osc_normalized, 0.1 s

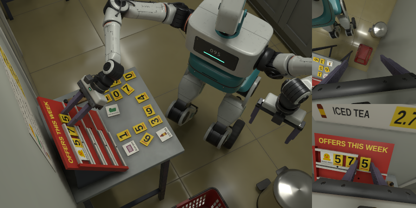R 718 -314 233, 76 -31 -57, -41 -91 -6, 48. L 376 338 311, 0 0 -100, 0 100 0, 128. Camera 1073 293 1464, -42 -26 -87, -56 83 2

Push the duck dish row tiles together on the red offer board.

[0.028, 0.062, 0.001, 0.011, -0.011, 0.027, 0.25, 0.000, 0.000, 0.000, 0.000, 0.000, 0.000, -1.00]
